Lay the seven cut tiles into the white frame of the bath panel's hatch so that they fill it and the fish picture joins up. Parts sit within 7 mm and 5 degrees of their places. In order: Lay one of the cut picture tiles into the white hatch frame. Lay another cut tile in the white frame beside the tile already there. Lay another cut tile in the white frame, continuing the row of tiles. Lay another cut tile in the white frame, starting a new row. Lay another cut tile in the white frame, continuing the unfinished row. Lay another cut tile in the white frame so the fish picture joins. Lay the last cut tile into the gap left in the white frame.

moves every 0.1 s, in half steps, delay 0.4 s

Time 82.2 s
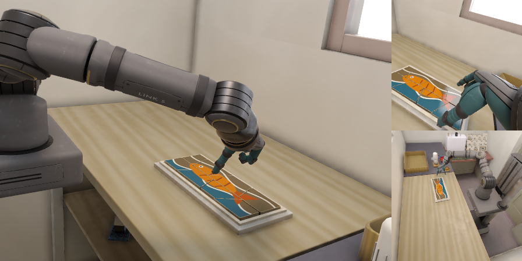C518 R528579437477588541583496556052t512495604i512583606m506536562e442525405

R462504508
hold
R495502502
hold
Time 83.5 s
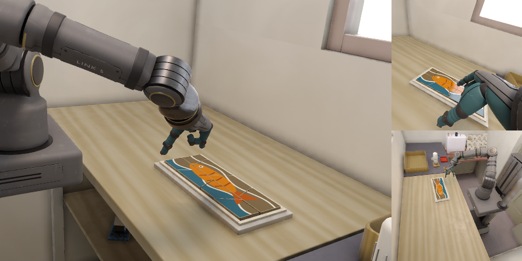C518 R504575441474588539583500555052t512495604i512583606m506536562e421514404

hold
hold
hold
hold
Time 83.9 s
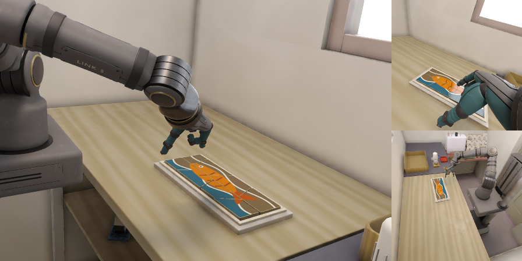C518 R504575442474588539583500555052t512495604i512583606m506536562e421514404

done
